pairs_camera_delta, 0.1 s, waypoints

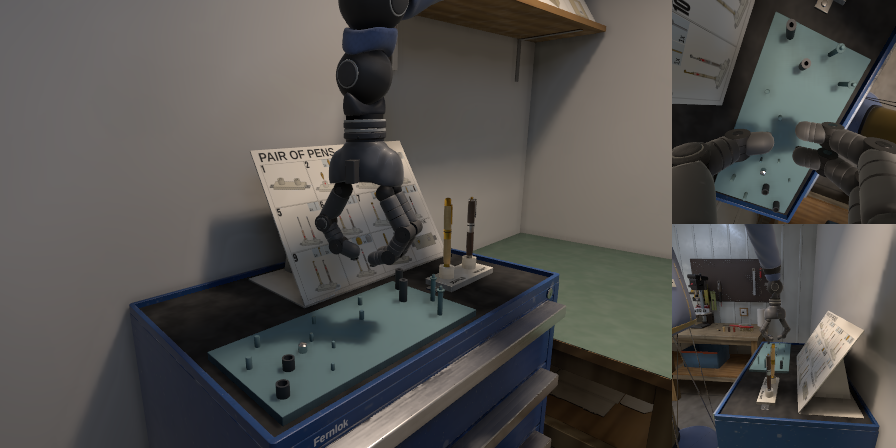R 46 53 641, 3 97 24, 88 9 -47, 21, tips 0 -22 158, 15 21 160, -15 21 160. Base. Camera 312, -2 -97 -23

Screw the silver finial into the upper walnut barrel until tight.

position x=-56 y=+49 z=-54 rotation rx=-1.2 ry=-36.3 rz=-8.6 grip=+1 thumb thumb_x=+0 thumb_y=+0 thumb_z=+0 index index_x=+0 index_y=+0 index_z=+0 middle middle_x=+0 middle_y=+0 middle_z=+0 | base forward=+0 left=+0 turn_left=+0.0
